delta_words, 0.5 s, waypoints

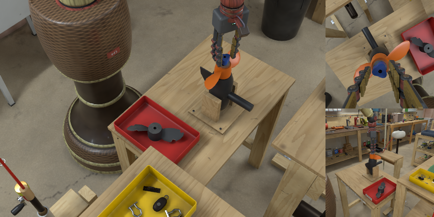R 162 865 831, 0 100 0, -93 0 -37, 43. Camera 1162, -3 81 59, 100 4 0

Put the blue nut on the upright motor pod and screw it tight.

R right 0 ccw 23
